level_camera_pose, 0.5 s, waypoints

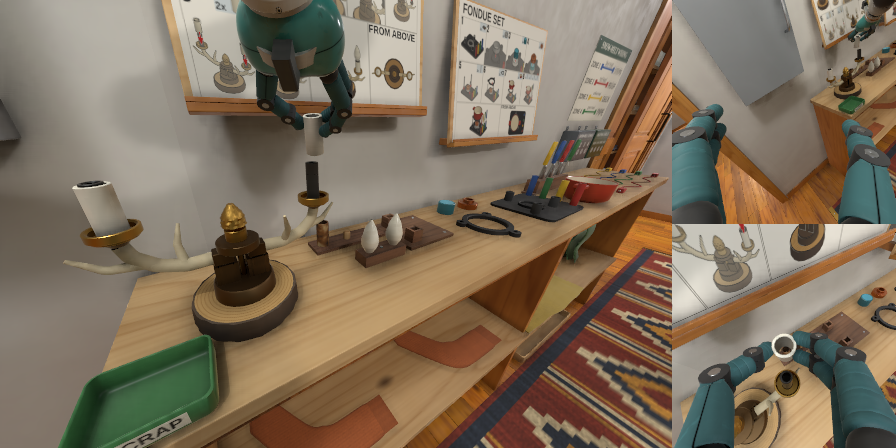R -33 -1 333, 5 59 81, 100 1 -6, 19, tips 0 -19 145, 12 17 147, -12 17 146. L -416 -86 -257, -6 20 98, 91 41 -3, 126, tips 0 75 145, 12 -74 147, -12 -74 147. Base. Head -29 25. Camera 1070, 0 42 91, 100 0 0
R492500333505559581600501494019t500500500i500500500m500500500 L396479186494520598591541497126t500500500i500500500m500500500 B500500500 E500500

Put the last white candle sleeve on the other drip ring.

R491501325503560580600502494004t500507498i500493498m500495498
